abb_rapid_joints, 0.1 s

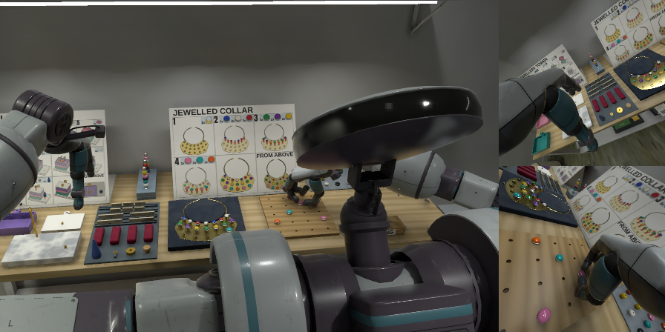R joints 105 47 -71 100 76 -55 1, 806 -111 13, 4 5 -100, 65 76 6, 4, tips 24 39 134, 27 74 136, 8 54 93. L joints 97 94 -40 120 85 -74 29, 603 495 251, 0 0 -100, -100 0 0, 119, tips 21 14 152, 30 -130 154, 6 -130 154. Torso joints 283. Base. Camera -352 283 795, 87 -17 -47, -18 -98 2
T_ROB_R: MoveAbsJ [104.7,47.2,-71.0,100.3,75.8,-54.7,0.6], vmax, fine, tool0;
T_ROB_R: g_MoveTo 4.5;
T_ROB_R: Set_thumb [24.1,39.2,133.6];
T_ROB_R: Set_index [26.6,74.3,135.7];
T_ROB_R: Set_middle [8.4,53.9,92.6];
T_ROB_L: MoveAbsJ [97.1,94.0,-40.4,120.4,84.8,-74.2,29.0], vmax, fine, tool0;
T_ROB_L: g_MoveTo 119.0;
T_ROB_L: Set_thumb [21.4,13.5,151.9];
T_ROB_L: Set_index [29.9,-129.6,153.6];
T_ROB_L: Set_middle [5.8,-130.1,154.5];
Set_torso [283.2];
Set_base [0.0,0.0,0.0];

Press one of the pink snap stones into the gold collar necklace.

T_ROB_R: g_MoveTo 0.0;
T_ROB_R: Set_thumb [24.1,42.7,133.6];
T_ROB_R: Set_index [27.2,69.3,135.7];
T_ROB_R: Set_middle [8.4,53.9,92.8];
Set_base [0.2,-0.1,0.0];
